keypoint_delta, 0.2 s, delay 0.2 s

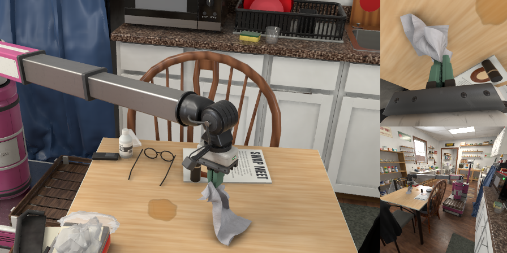R 89 662 983, 1 100 0, -82 1 57, 2. Camera 1533, 2 46 89, 100 -3 0

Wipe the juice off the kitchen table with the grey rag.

R461563513499501507502501493
